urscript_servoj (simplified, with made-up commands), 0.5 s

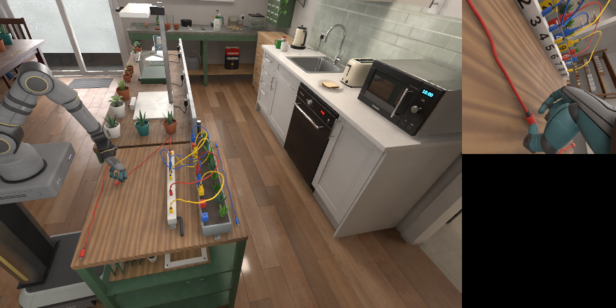R joints -10 35 11 129 100 -50 -59, 378 -12 815, -26 -32 -91, 78 -63 0, 12, tips 15 22 91, 14 57 91, 6 37 62. Torso joints 563. Base. Camera 665 -833 1595, 22 75 -63, 97 -24 6
servoj([-0.1707, 0.6119, 0.1898, 2.2546, 1.7506, -0.8773, -1.0246])
rq_move(216)
set_thumb([0.015, 0.022, 0.091])
set_index([0.014, 0.057, 0.091])
set_middle([0.006, 0.037, 0.062])
set_torso([0.563])
set_base([0.000, 0.000, 0.0000])

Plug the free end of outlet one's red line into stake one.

servoj([-0.1803, 0.6624, 0.1774, 2.2400, 1.7138, -0.8688, -0.9767])
rq_move(222)
set_thumb([0.015, 0.025, 0.091])
set_index([0.015, 0.055, 0.091])
set_base([0.000, 0.000, 0.0001])
